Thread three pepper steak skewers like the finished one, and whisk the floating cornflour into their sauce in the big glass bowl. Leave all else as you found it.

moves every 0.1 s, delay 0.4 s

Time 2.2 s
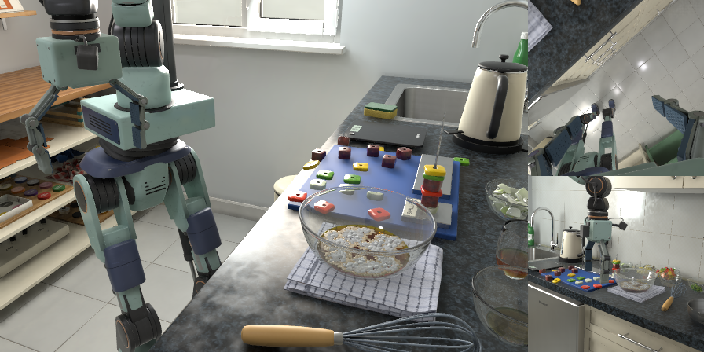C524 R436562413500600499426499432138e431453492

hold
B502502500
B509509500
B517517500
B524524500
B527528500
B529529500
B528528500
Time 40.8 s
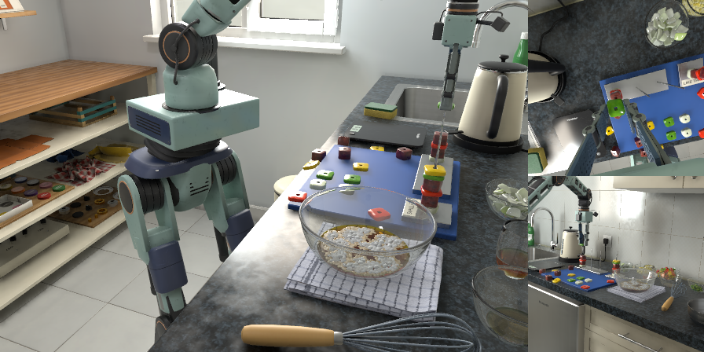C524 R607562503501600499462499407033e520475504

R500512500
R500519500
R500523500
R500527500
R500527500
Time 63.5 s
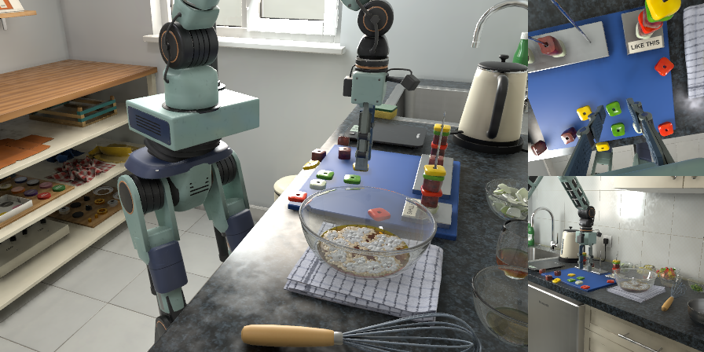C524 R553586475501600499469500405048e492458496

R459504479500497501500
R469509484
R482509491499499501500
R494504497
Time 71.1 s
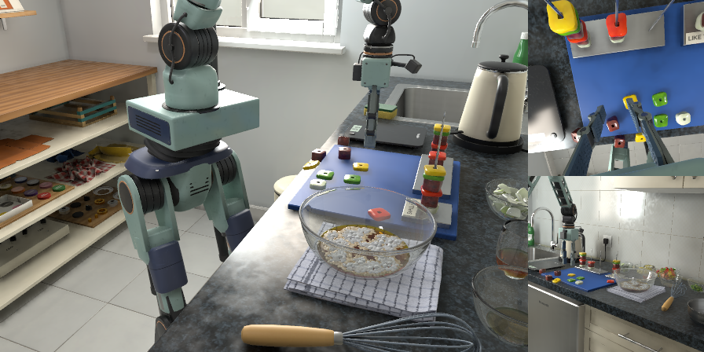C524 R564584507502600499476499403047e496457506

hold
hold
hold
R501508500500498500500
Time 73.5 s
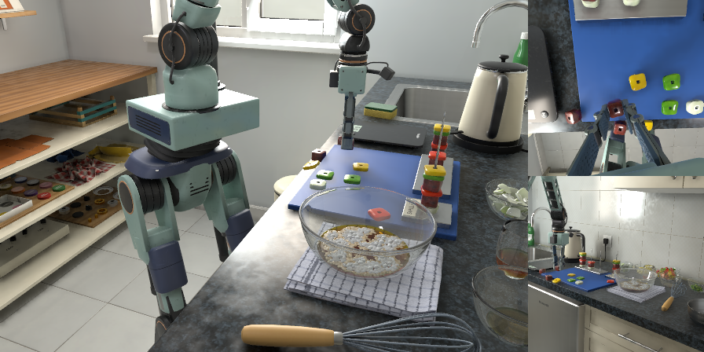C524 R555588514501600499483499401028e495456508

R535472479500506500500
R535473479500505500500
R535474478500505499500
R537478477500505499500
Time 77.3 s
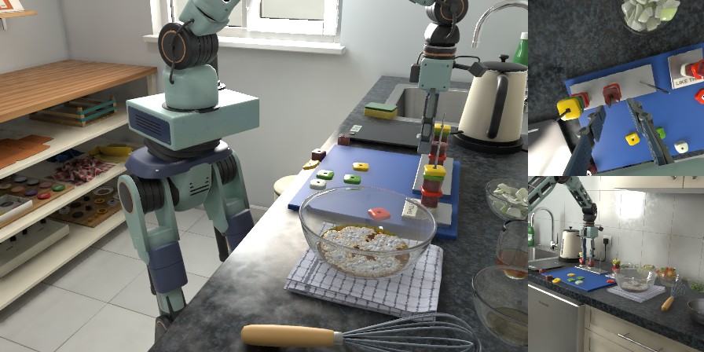C524 R591581489501600499462500407048e514473495

R451506485501495501500
R458509487500495500500
R468512490
R482510494500498501500
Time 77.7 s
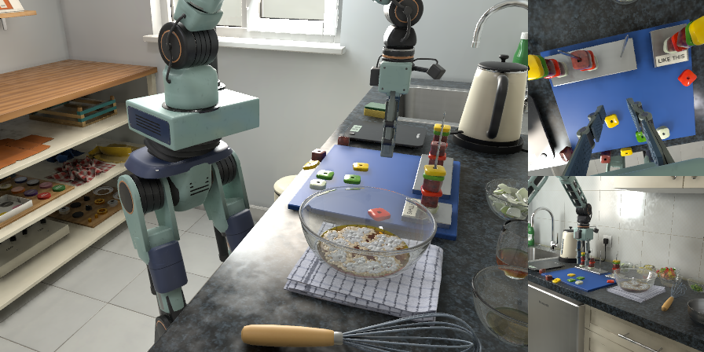C524 R569583486501600499468499405048e500462496

R493506497
R499502499500500501500
hold
R500500500
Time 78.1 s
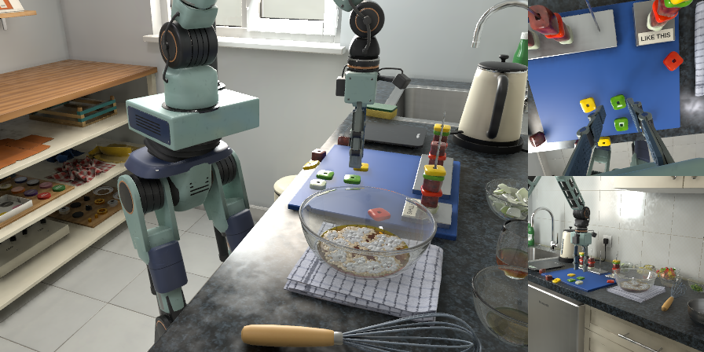C524 R552587481502600499474500403048e489457496

hold
R500502500
R501510500
R501519500500501500500
R500522500
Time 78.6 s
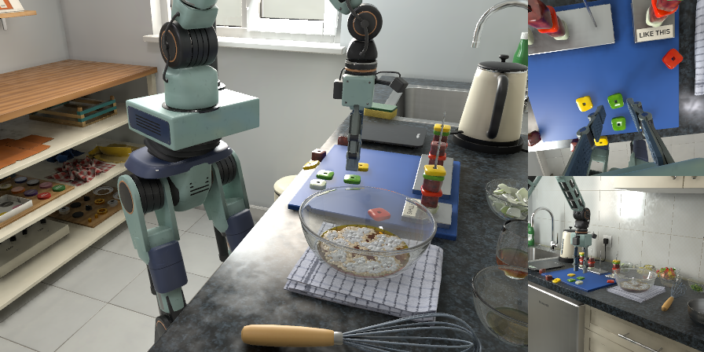C524 R551588480501600499475500403048e490457495

R500519500
R500511500
hold
hold
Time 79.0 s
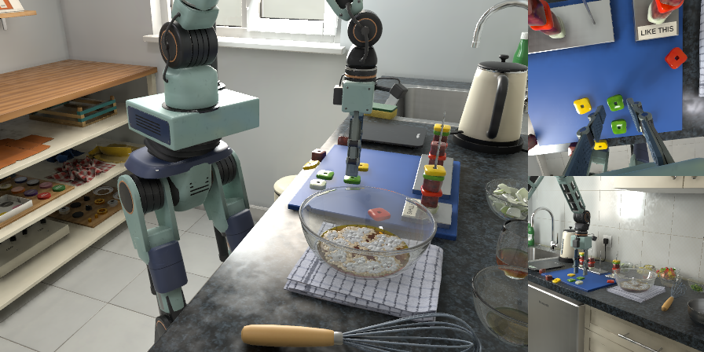C524 R552593480501600499474500403048e492459494

R500501500500500500483
hold
hold
hold
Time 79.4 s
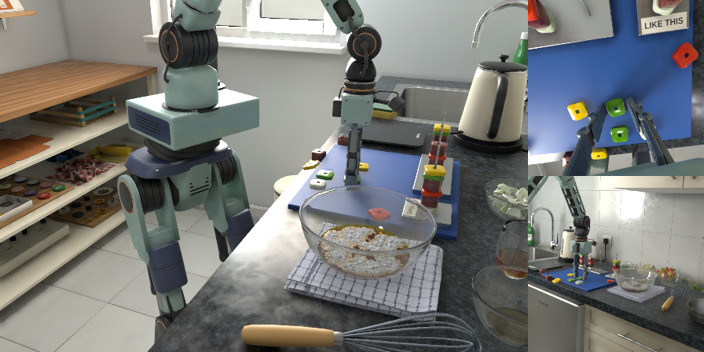C524 R552598480501600499474499404048e495461492

R500498500
R503483500
R507467501
R519460503500502500500
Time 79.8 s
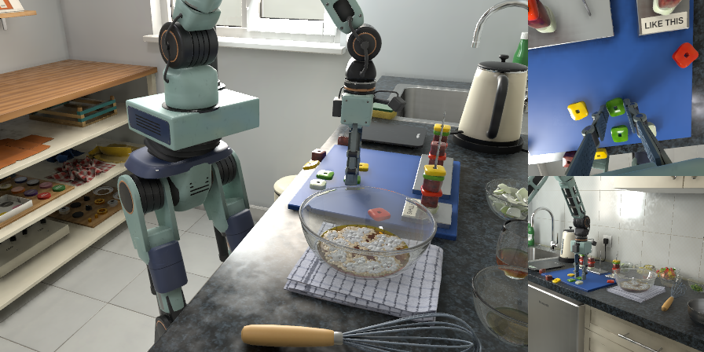C524 R552598480501600499474499404034e495461492

R532461504500503500500
R540464505500503501500
R542465506500504500500
R542465506500504500500
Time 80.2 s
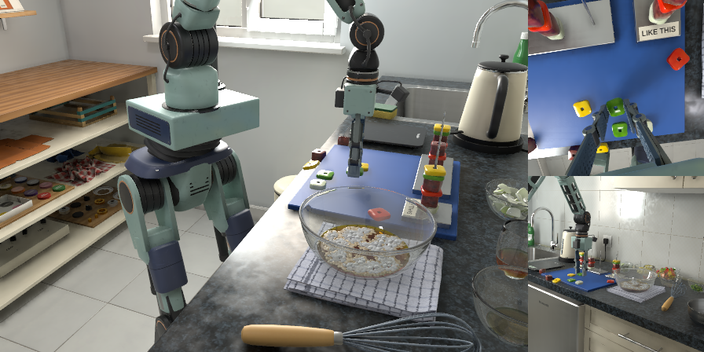C524 R553590481501600499474499404033e492459494

R541467505500503500500
R544472505500503500500e522515496
R546480506500503500500
R545491506500503499500
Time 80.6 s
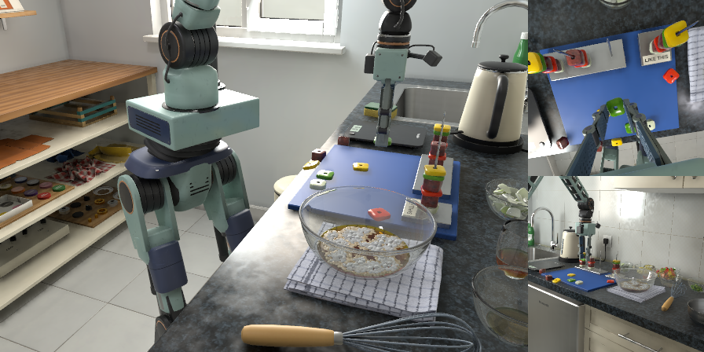C524 R569573483501600499469499405033e495459497

R541500505500502499500
R524504503
R508504501
R500502500
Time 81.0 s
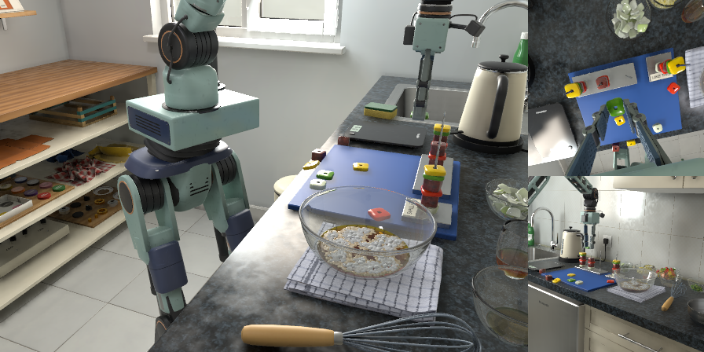C524 R588561485500600499464499407033e505465496

R499502499
hold
hold
hold
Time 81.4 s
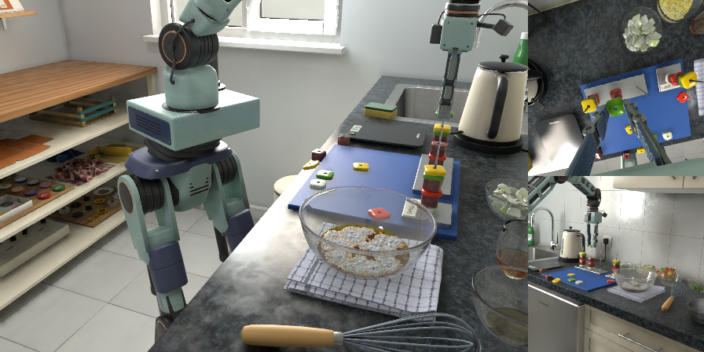C524 R600561486500600499462499407033e514472496

R500506500
R501512500
R501519500500501500500
R500524500
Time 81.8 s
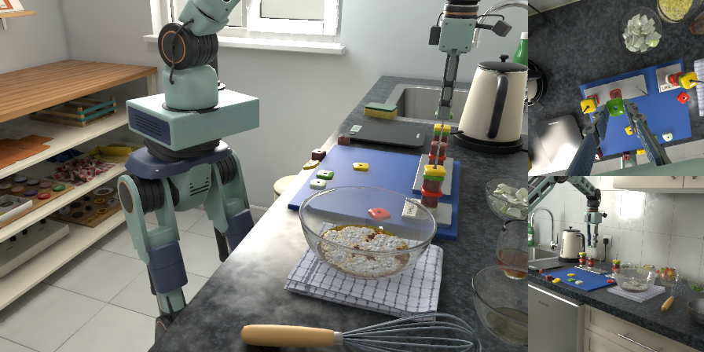C524 R599562486501600499462499407033e514472496

R500527500
R500527499
R500518500
R499508500500500500514
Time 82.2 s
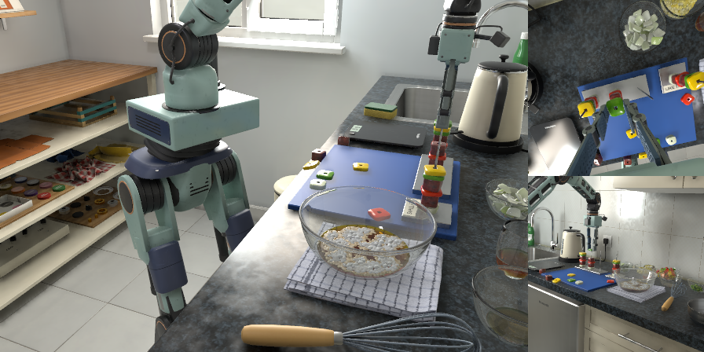C524 R600568486501600499462500408033e515474496

hold
R500501500
hold
hold
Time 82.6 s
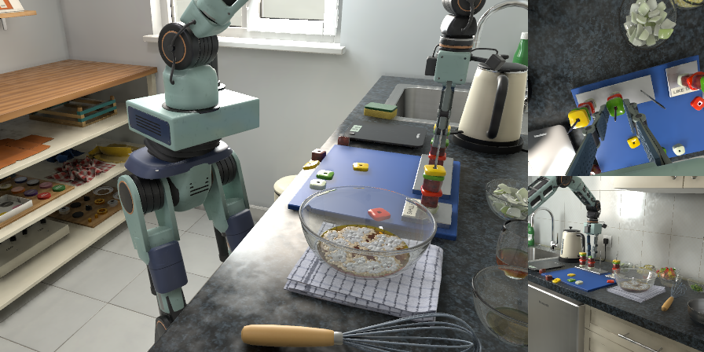C524 R600577486501600499462499408033e517476494

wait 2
R489497505
R476495510
R464497513500498500500
R460503513500496500500
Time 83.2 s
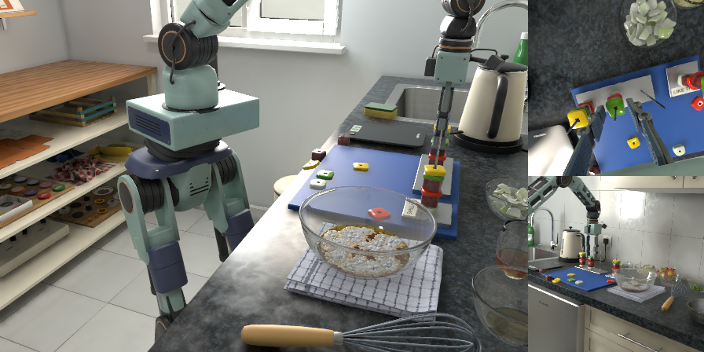C524 R599578486501600499462499408047e517477494

R458509512500494500500
R457511511500493501500
R457513510500492501500
R460513509500492501500
